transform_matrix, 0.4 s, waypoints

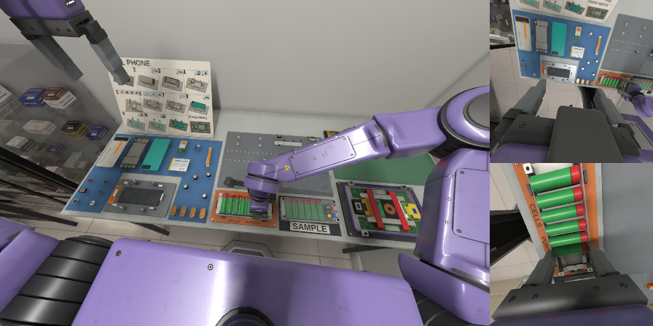R 293 -11 841, 0 0 -100, 100 3 0, 64. L 406 346 1198, 0 0 -100, 0 -100 0, 94. Base. Head 7 58. Camera 119 9 1382, 53 7 -85, 12 -99 0
right matrix: -0.030 1.000 0.000 0.293 1.000 0.030 0.003 -0.011 0.003 0.000 -1.000 0.841; gripper: 0.064
left matrix: 1.000 0.000 0.000 0.406 0.000 -1.000 0.000 0.346 0.000 0.000 -1.000 1.198; gripper: 0.094
base: 0.000 0.000 0.000
head: 0.124 1.011

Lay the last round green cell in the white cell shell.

right matrix: -0.030 1.000 -0.001 0.293 1.000 0.030 0.002 -0.011 0.002 -0.001 -1.000 0.842; gripper: 0.079
